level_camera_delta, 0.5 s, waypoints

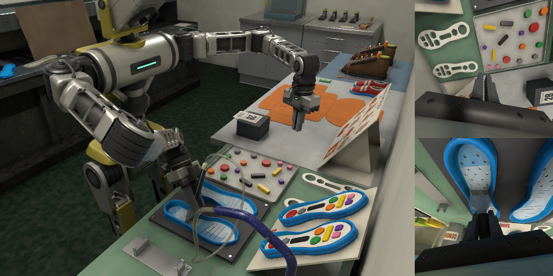R -33 638 696, 37 79 -48, 50 27 82, 21. L 293 496 912, 0 100 -1, -54 1 84, 5. Base. Camera 1512, 0 51 86, 100 1 0

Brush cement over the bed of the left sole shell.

R448501537504500507479 L500500500500500500502 B500500500
